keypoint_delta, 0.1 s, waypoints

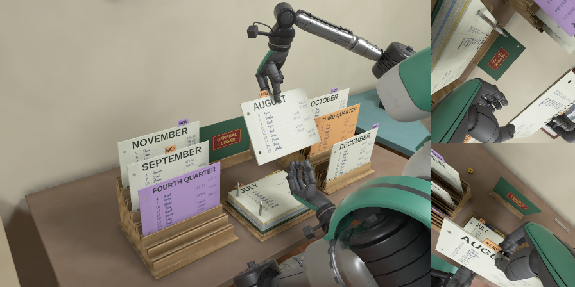R 173 380 960, 29 86 -43, -48 52 71, 0, tips 16 39 124, 23 52 125, 6 53 124, -10 43 56, -22 42 51. L 249 548 880, -13 -82 56, 51 -54 -67, 34, tips 16 -22 124, 21 -71 126, 4 -72 125, -12 -72 122, -27 -73 109. Base. Camera 738, 1 48 88, 100 -2 0

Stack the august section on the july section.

R500499500503498497498503503t506531484i496484493m499489495r500500500l500500500 L494461526493506507504496494t499496500i500506500m500505500r500505500l500504500 B500500501
